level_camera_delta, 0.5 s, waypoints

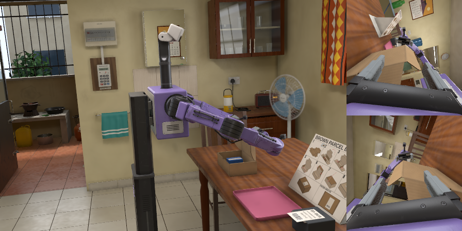R 444 495 1906, -14 -1 99, 45 89 7, 94. L 398 495 2204, 17 -1 -99, -45 -89 -7, 94. Base. Camera 1476, -1 18 98, 100 6 0

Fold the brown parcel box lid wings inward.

R490500564500500499494 L509500433500500499494 B500500500
